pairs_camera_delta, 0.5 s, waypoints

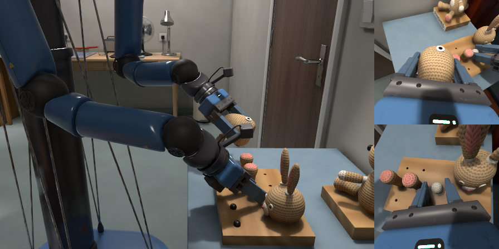R 148 144 669, 70 55 45, 31 33 -89, 41. L 146 15 813, 69 71 -14, -52 35 -78, 79. Base. Camera 1188, 0 -94 -34

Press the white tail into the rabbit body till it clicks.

R: position x=+0 y=-4 z=-1 grip=-40 | L: position x=+0 y=+0 z=+0 grip=-10 | base forward=+0 left=+0 turn_left=+0.0
